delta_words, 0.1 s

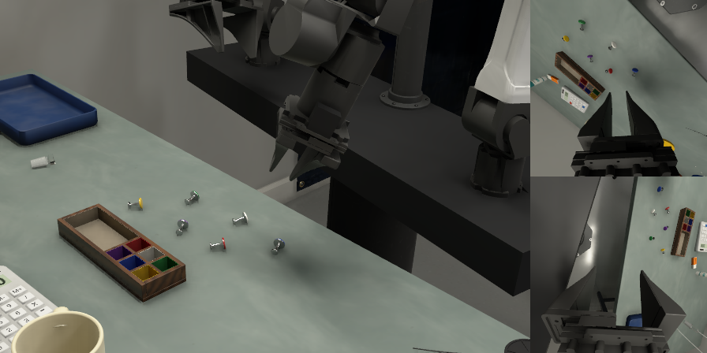R -37 360 1119, 3 89 -45, -65 -33 -69, 75. L 33 406 792, -41 91 -7, 91 41 -7, 25. Camera 1328, 1 47 88, 100 -2 0

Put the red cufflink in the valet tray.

L left 25 down 11 tipnear 5 cw 12 tipright 1
